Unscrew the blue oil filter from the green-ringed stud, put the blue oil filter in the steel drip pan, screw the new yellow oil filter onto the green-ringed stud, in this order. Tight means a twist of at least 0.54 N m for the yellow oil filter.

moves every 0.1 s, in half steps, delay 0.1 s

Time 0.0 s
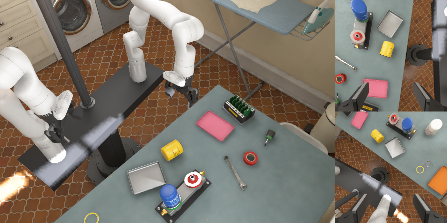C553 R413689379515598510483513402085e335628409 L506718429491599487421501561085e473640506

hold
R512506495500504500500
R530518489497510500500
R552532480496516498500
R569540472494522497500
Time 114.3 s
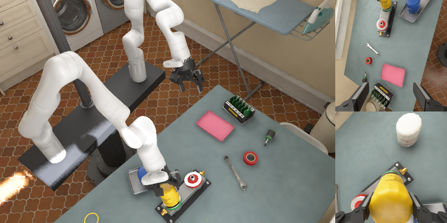C553 R492754348524594476403524495067e414649411 L520721445527588461423544547085e461628542

R502508496513556485500
R502508496512556486500
R502508496512556486500e520516522
R502508496515556487500e519516521
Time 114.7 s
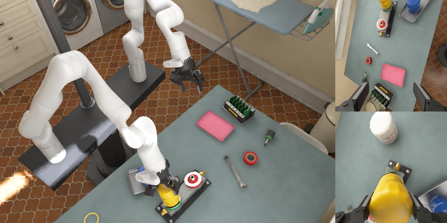C553 R492754348524594476414532539067e417651415 L520721445527588461423544547085e461628542

R502508496515556487500
R502508496515556487500
R502508496515560487500e524522524
R499508496516568485500e538538541
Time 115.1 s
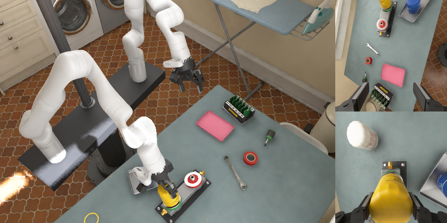C553 R492754348525594476442534574067e419653419 L520721445527588461423544547085e461628542

R500508497519574482500e548552553
R500508497518572484500e551562551
R500508497516566485500e550564543
R500508497516564485500e548568538
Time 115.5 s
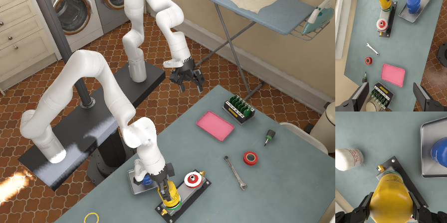C553 R492754348524594476493526596067e427663430 L520721445527588461423544547085e461628542

R500508497516562485500e545570532
R500508497515560487500e543570523
R500508497515558487500e539568519
R500506497513554488500e536566513
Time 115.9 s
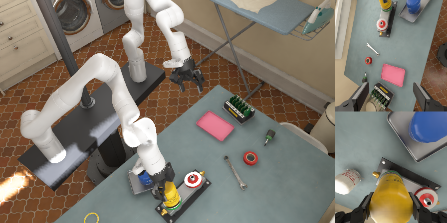C553 R492754348524594476541513591067e437676437 L520721445527588461423544547085e461628542

R499498501509534492500e521540508
R496488504e503510506
R494484505
hold
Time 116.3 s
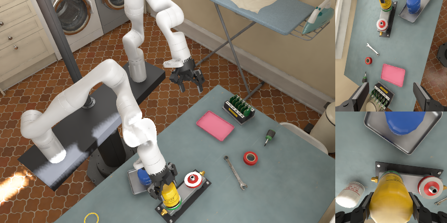C553 R492754348524594476563504578067e441685439 L520721445527588461423544547085e461628542

hold
R497494503500502500511
R499502501
R500504500500502500500
R500504500499498501500
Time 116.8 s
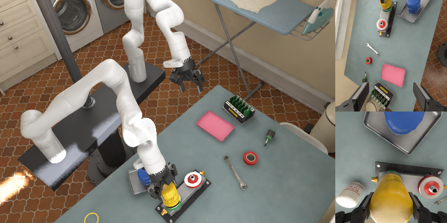C553 R492754348524594476563503577067e441685439 L520721445527588461423544547085e461628542

R500504500493476507500e486474497
R499502499488454511500e471444489
R499496499485446513500e464432481
R499498499485444516500e462432476
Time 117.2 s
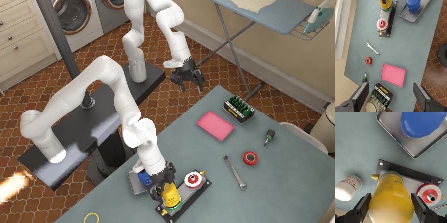C553 R492754348524594476543512589078e438679438 L520721445527588461423544547085e461628542

R501498501485438516500e459434470
R499498499482436516500e456436464
R500500503482434516500e454438458
R500498503481432518500e451442450
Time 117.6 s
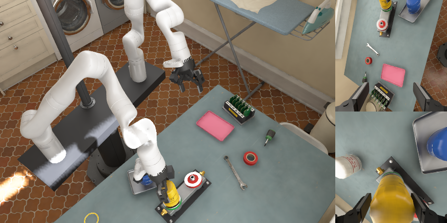C553 R492755348524594476494526596078e429664430 L520721445527588461423544547085e461628542

R499498499481430518500e453448443
R501498501484434518500e460460444
R501498501485442516500e466470450
R501496501485446513500e469476458
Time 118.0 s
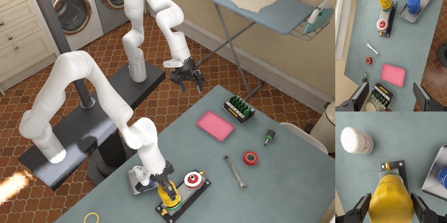C553 R492755348524594476443533575078e419653418 L520721445527588461423544547085e461628542

R499500499487446512500
R499502501488446514500
R500500500485446513500
R500498500485444513500
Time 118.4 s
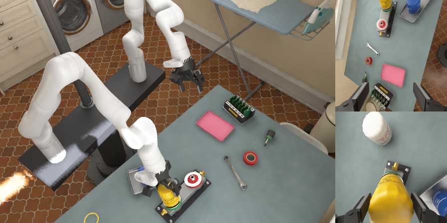C553 R492754348524594476414532540078e414650411 L520721445527588461423544547085e461628542

R497500500487446515500
R499502499487446515500
R501500501485444513500
R499500499485446513500
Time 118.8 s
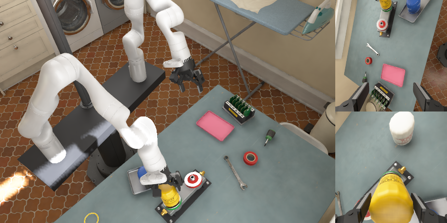C553 R492754348524594476403524496078e412648407 L520721445527588461423544547085e461628542

R500500500485446513500
R500500500487444515500
R500500500487444515500
R501500499485446513500
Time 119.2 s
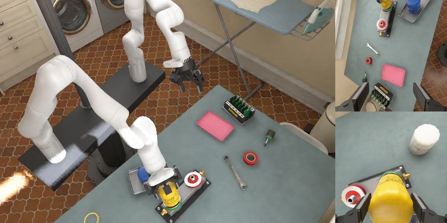C553 R492754348524594476412510453078e410648403 L520721445527588461423544547085e461628542

R501500501485446513500
R499500501487444515500
R499500499488444514500
R501500499487446512500
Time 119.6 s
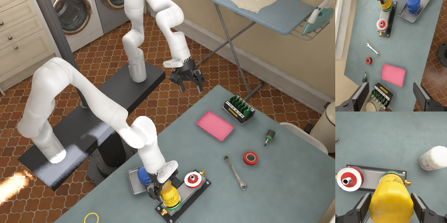C553 R492754348524594476441494420078e409647400 L520721445527588461423544547085e461628542

R500500500485446513500
R500500503487444515500
R499500499487446515500
R500500500487446515500
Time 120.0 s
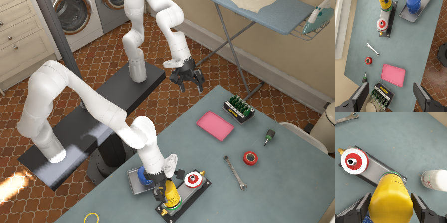C553 R492754348524594476481480404078e407647395 L520721445527588461423544547085e461628542

R500502500488446514500
R500500497487448512500
R500500500485446513500
R501500504487446515500
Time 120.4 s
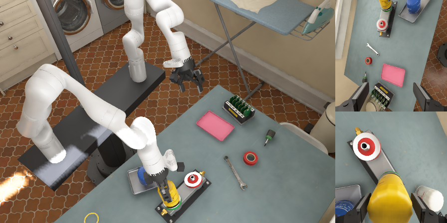C553 R492754348524594476525470408078e405647391 L520721445527588461423544547085e461628542

R500500500488448514500
R499500499488448514500
R499500499485446513500
R501500501485446513500
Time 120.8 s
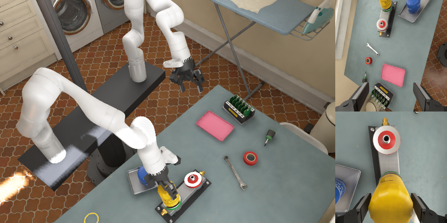C553 R492754348524594476563466430078e404647388 L520721445527588461423544547085e461628542

R500500500487446515500
R501500499488446514500
R501502499488448514500
R500502500487448515500
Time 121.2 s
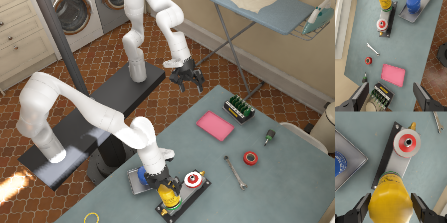C553 R492754348524594476589469467078e402648384 L520721445527588461423544547085e461628542

R499500501485446513500
R499500499485446513500
R500500500487444515500e490510466
R501500501485440516500e487520441
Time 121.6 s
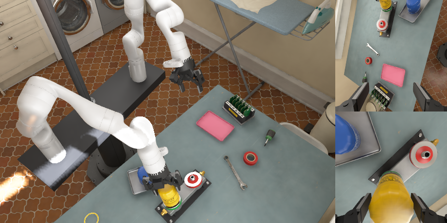C553 R492754348524594476597478511078e401648380 L520721445527588461423544547085e461628542

R499500499484434518500e483528431
R500500500484432518500e486532431
R501502499482434516500e490538433
R500502500484438518500e493542436
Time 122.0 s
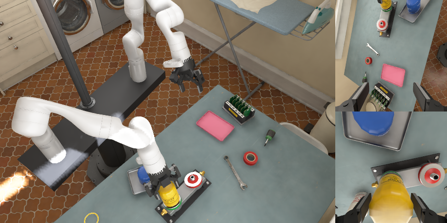C553 R492754348524594476580495560078e398654366 L520721445527588461423544547085e461628542

R500502500485440516500e497546440
R501500499485442513500e497548443
R500504500485442516500e503552446
R500504503487448515500e506550456
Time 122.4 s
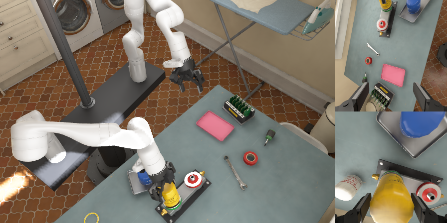C553 R492754348525594476543512589078e397664352 L520721445527588461423544547085e461628542

R500502500493472507500e505530476
R499502499497492503500
hold
R501502504500502500460
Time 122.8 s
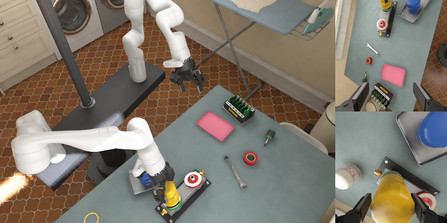C553 R492754348524594476524518595078e397670346 L520721445527588461423544547085e461628542

R501500501500502500460
R500500500500500500460
hold
hold
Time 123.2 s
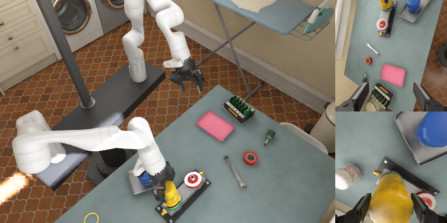C553 R492754348524594476525518595077e398670347 L520721445527588461423544547085e461628542

R500500500500500500460
R500500500500500500490
R500500500500500500490
R500500500500500500490
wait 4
R500500500506526495500e499476520
R500500500513550488500e498454542
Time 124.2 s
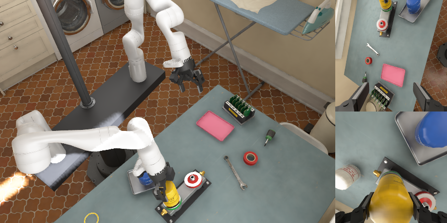C553 R492754348524594476525518595067e397670346 L520721445527588461423544547085e461628542

R500500500515558487500e499448552
R500500500515560484500e500450557
R500500500515562484500e504452561
R500500500515562484500e507458564
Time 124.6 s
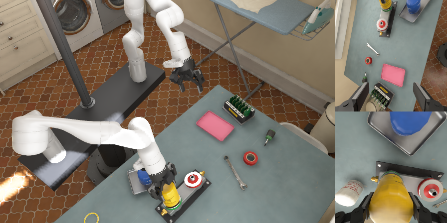C553 R492754348524594476564503577067e397660357 L520721445527588461423544547085e461628542

R500500500516564482500e510462567
R500500500516568482500e514466571
R500500500516570482500e516472572
R500500500516572482500e519476572
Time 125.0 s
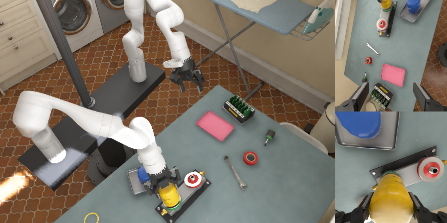C553 R492754348524594476592485535067e399651372 L520721445527588461423544547085e461628542

R500500500516572482500e522482572
R500500500518568484500e522488566
R500500500516562485500e518494549
R500498500512556486500
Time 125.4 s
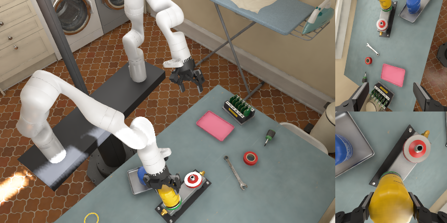C553 R492754348524594476593470479067e404647387 L520721445527588461423544547085e461628542

R500498500513554488500
R500498500515554487500
R500498500515554487500
R500498500515554487500
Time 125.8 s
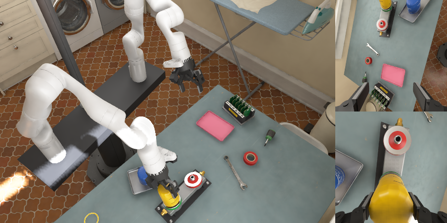C553 R492755348524594476571466439067e405647392 L520721445527588461423544547085e461628542

R500498500515554487500
R500498500515554487500
R500498500515554487500
R500498500515556487500
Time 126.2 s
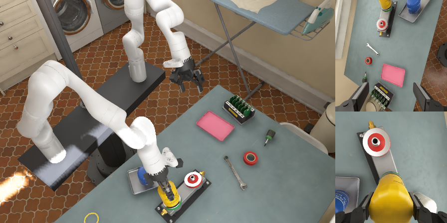C553 R492755348524594476535468412067e407647396 L520721445527588461423544547085e461628542

R500498500515556487500
R500498500515554487500
R500498500515554487500
R500498500516556485500
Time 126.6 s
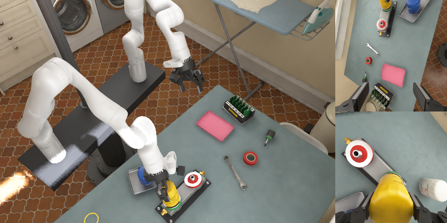C553 R492755348524594475491477403067e409647400 L520721445527588461423544547085e461628542

R500498500516556485500
R500498500515554487500
R500498500513554485500
R500498500515556484500
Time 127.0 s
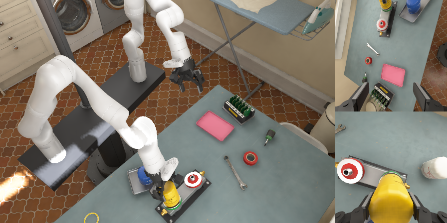C553 R492755348524594476448491415067e411648403 L520721445527588461423544547085e461628542

R500498500515556484500
R500498500515554487500
R500498500515554487500
R500498500513556485500
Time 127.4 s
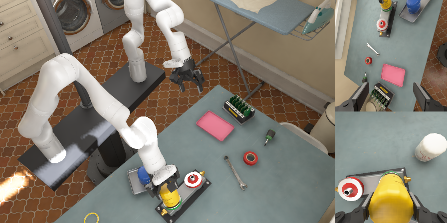C553 R492755348524594476417507445067e412648407 L520721445527588461423544547085e461628542

R500498500513556485500
R500498500513556485500
R500498500513556485500e510506523
R500498500513554485500e510508523
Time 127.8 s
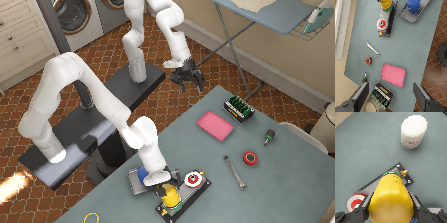C553 R492755348524594476403521487067e414650411 L520721445527588461423544547085e461628542

R500498500513554485500
R500498500513556485500
R500498500513556485500
R500498500513556485500
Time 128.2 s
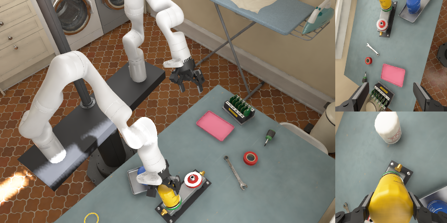C553 R492755348524594476410531531067e417651415 L520721445527588461423544547085e461628542

R500498500513554485500
R500498500513554485500
R500498500513554485500
R500498500513556485500e515514522
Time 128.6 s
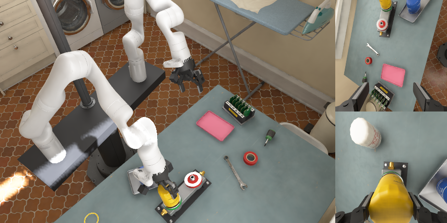C553 R492755348524594476436534569067e419653419 L520721445527588461423544547085e461628542

R499498499516564485500e528530540
R499498499518570484500e541546554
R499498499518570484500e547558555
R499498499518566484500e547562549
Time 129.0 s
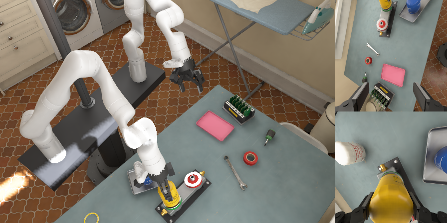C553 R492755348524594476481529594067e425660427 L520721445527588461423544547085e461628542

R499498499516564485500e545566540
R499498499515562487500e542566535
R499498499515556487500e538566527
R499498499512554486500e536566522
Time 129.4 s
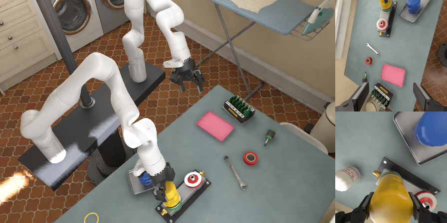C553 R492755348524594476533515593067e435674436 L520721445527588461423544547085e461628542

R500498500512550486500e532560514
R500498500507530493500e518538508
R500498500501510499500e506512503
Re501502501
